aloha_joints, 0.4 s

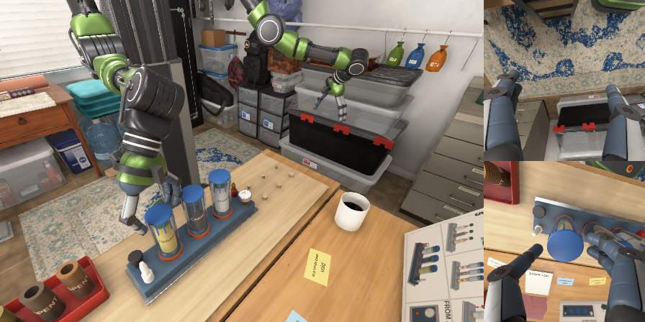R joints -5 26 69 -36 -77 -113, 659 -228 1028, 0 1 -100, -51 86 1, 67, tips 0 -42 145, 12 41 147, -12 42 146. L joints 41 33 46 -26 -110 -43, 442 593 970, 0 0 -100, -100 0 0, 126, tips 0 75 145, 12 -74 147, -12 -74 147. Torso joints 838. Base. Camera 1014 -248 1383, -68 44 -59, 55 84 -1
[0.713, 0.583, 0.808, -0.462, -1.919, -0.755, 1.00, 0.000, 0.075, 0.145, 0.012, -0.074, 0.147, -0.012, -0.074, 0.147, -0.095, 0.451, 1.197, -0.631, -1.351, -1.965, 0.53, 0.000, -0.042, 0.145, 0.012, 0.041, 0.147, -0.012, 0.042, 0.146, 0.838, 0.000, 0.000, 0.000]

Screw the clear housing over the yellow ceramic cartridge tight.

[0.713, 0.583, 0.810, -0.463, -1.920, -0.755, 1.00, 0.000, 0.075, 0.145, 0.012, -0.074, 0.147, -0.012, -0.074, 0.147, -0.155, 0.341, 1.563, -0.637, -1.584, -2.075, 1.00, 0.000, -0.074, 0.145, 0.012, 0.070, 0.147, -0.012, 0.073, 0.146, 0.837, 0.000, 0.000, 0.000]
